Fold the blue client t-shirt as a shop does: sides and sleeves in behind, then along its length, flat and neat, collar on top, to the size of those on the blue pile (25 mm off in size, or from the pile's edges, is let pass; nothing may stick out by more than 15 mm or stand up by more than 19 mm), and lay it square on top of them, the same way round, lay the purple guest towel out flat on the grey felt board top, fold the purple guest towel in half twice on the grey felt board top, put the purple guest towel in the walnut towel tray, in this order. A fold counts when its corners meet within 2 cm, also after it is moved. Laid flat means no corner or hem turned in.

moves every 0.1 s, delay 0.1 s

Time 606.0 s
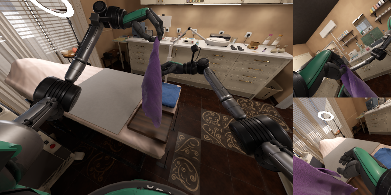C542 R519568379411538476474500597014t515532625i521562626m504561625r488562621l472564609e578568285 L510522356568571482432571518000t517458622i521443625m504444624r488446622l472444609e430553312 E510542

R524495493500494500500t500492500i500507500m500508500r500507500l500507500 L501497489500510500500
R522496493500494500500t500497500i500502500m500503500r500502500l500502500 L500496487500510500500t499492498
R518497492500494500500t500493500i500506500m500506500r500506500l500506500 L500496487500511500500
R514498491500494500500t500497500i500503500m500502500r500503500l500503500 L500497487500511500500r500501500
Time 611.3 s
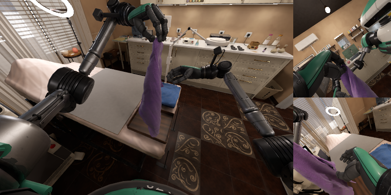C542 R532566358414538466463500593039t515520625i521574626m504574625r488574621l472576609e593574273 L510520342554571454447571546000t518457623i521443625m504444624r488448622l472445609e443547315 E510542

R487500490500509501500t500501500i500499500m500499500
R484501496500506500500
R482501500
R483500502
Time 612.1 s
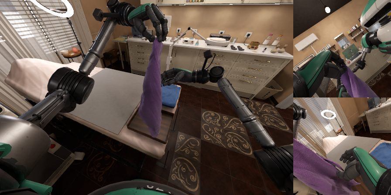C542 R521567356411538475473500596037t515521625i521572626m504573625r488573621l472575609e593579268 L510520342554571454446571546000t518457623i521443625m504444624r488448622l472445609e443547315 E510542

hold
R500500500
hold
hold
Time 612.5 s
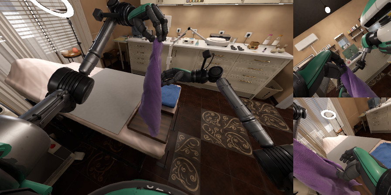C542 R520567356411538475473500596037t515521625i521572626m504573625r488573621l472575609e593579268 L510520342554571454446571546000t518457623i521443625m504444624r488448622l472445609e443547315 E510542

hold
hold
hold
hold
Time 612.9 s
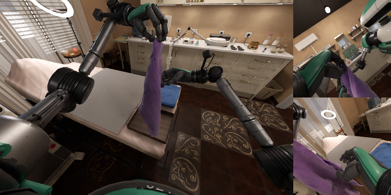C542 R520567356411538475473500596037t515521625i521572626m504573625r488573621l472575609e593579268 L510520342554571454446571546000t518457623i521443625m504444624r488448622l472445609e443547315 E510542

hold
hold
hold
hold
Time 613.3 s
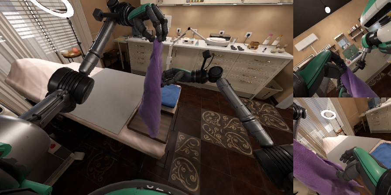C542 R520567356411538475473500596037t515521625i521572626m504573625r488573621l472575609e593579268 L510520342554571454446571546000t518457623i521443625m504444624r488448622l472445609e443547315 E510542

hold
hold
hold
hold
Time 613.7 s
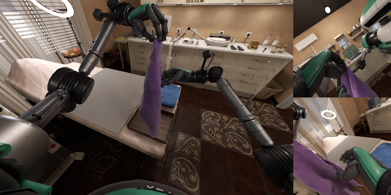C542 R520567356411538475473500596037t515521625i521572626m504573625r488573621l472575609e593579268 L510520342554571454446571546000t518457623i521443625m504444624r488448622l472445609e443547315 E510542

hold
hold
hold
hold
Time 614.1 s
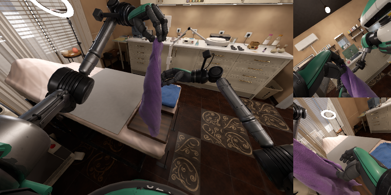C542 R520567356411538475473500596037t515521625i521572626m504573625r488573621l472575609e593579268 L510520342554571454446571546000t518457623i521443625m504444624r488448622l472445609e443547315 E510542

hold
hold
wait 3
R499501500
R499503500
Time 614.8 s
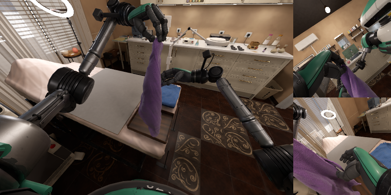C542 R520567356411538475473500596037t515521625i521572626m504573625r488573621l472575609e593579268 L510520342554571454446571546000t518457623i521443625m504444624r488448622l472445609e443547315 E510542

R499506500
R499507500
R498507502
R499505505
